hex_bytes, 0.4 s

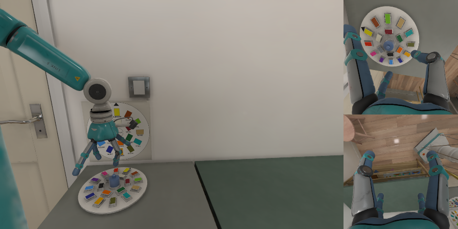R 513 -4 -247, 0 100 0, -66 0 75, 126, tips 0 -73 123, 72 0 123, 0 72 123, -72 0 123. L -203 260 443, 0 100 1, 88 0 -48, 60, tips 0 37 123, 96 0 109, 0 -36 123, -95 0 109. Base. Head 49 15. Camera 400, 0 25 97, 100 0 0

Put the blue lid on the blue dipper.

8008008008008008000008008008008008008008008008008008008007D58207EA80080080085F800800800800800800800800800800800800800800800800800
